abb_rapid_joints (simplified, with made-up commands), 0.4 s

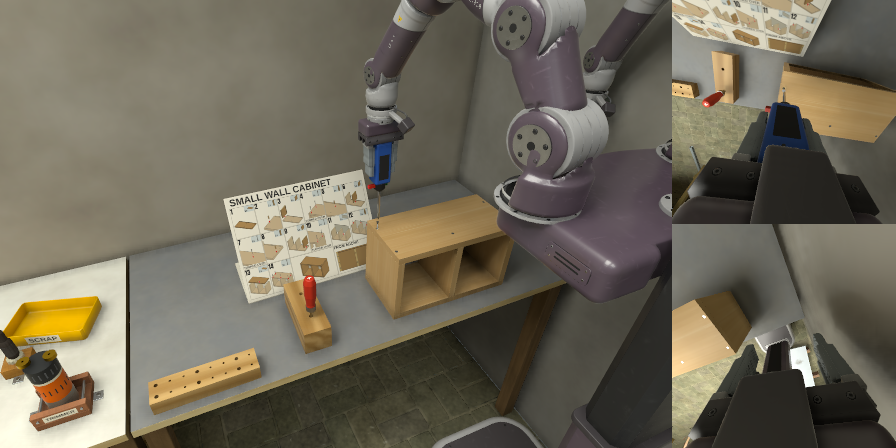R joints 15 7 50 94 0 29 -3, 381 -274 1178, -1 0 -100, -20 -98 0, 80. L joints 11 27 29 88 0 38 -11, 457 265 1188, -4 -1 -100, 1 -100 1, 46. Torso joints 987. Base. Camera -353 691 1659, 77 -29 -57, -37 -93 -2
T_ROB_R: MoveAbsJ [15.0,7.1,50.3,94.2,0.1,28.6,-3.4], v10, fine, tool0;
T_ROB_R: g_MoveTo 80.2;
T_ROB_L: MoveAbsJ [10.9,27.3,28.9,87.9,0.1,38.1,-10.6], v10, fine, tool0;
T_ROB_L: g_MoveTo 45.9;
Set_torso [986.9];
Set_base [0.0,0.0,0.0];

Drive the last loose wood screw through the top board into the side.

T_ROB_R: MoveAbsJ [15.0,7.2,50.3,94.2,0.0,28.6,-3.3], v10, fine, tool0;
T_ROB_L: MoveAbsJ [11.0,28.4,29.7,87.7,0.1,36.3,-10.8], v30, fine, tool0;
T_ROB_L: g_MoveTo 36.5;
Set_base [0.0,0.2,0.0];
